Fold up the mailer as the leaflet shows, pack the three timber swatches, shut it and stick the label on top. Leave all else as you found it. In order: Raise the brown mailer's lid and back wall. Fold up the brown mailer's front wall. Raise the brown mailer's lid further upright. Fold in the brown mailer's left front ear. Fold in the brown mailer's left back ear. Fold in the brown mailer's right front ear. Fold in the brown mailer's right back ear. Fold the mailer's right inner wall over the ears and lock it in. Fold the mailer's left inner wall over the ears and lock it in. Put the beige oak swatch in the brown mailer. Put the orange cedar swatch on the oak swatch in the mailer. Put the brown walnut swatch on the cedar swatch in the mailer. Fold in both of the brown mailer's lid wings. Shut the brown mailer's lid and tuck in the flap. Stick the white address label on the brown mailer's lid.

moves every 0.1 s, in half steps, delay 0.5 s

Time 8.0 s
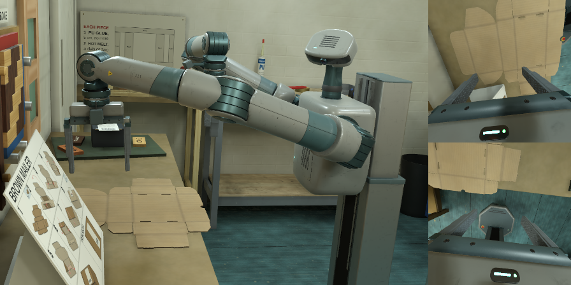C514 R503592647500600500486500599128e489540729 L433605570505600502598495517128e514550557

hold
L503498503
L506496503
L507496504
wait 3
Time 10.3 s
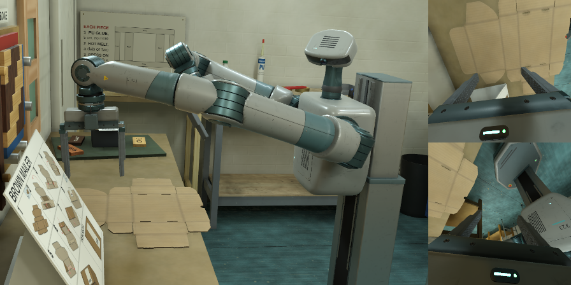C514 R510591639554578468574474562104e486552742 L430609569505600501598495517124e511553560

R455484449507576426500 L494512500
R448486450507576426500 L494512500
R444488452507574423500 L497514500
R440490453507572423500 L497514500
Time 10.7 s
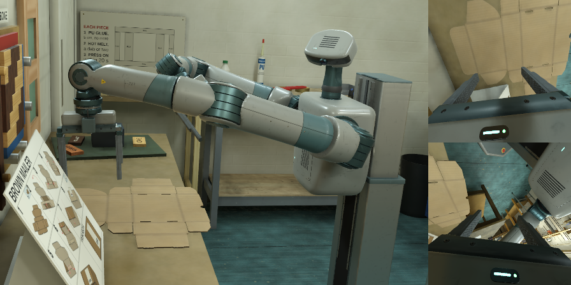C514 R507587631559558444578442524104e486558750 L429611568505600501598494517124e510555561

R435492455505570422500 L497514500
R431494456505570422500 L496514499
R431498456504568421500 L497514500
R431500459504568421500 L499512499
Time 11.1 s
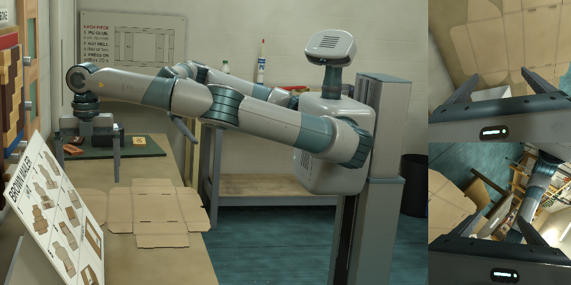C514 R499584623550537422551414492104e487563757 L427613568505600501598494517124e509557563

R431504459505568419500 L500512500
R433506463505570419500 L500514500
R436512463505570422500 L500514500
R437518467507572423500 L499514499
